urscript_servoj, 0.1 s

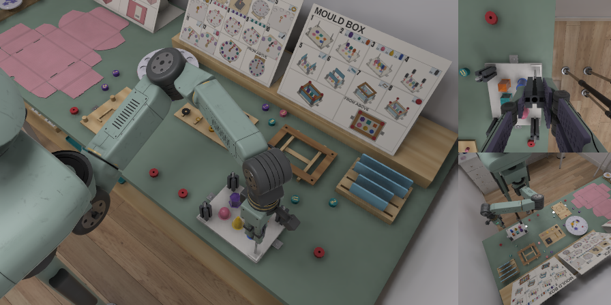R joints -6 109 75 116 66 95 -22, 451 -339 161, 0 0 -100, -100 2 0, 23. Torso joints 618. Base. Camera 113 -516 987, 46 36 -81, 61 -79 0
servoj([-0.1039, 1.9081, 1.3034, 2.0239, 1.1516, 1.6551, -0.3874])
rq_move(206)
set_torso([0.618])
set_base([0.000, 0.000, 0.0000])

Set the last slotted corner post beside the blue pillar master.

servoj([-0.1077, 1.8944, 1.3166, 2.0387, 1.1694, 1.6383, -0.3911])
rq_move(255)
set_base([0.000, 0.000, 0.0001])
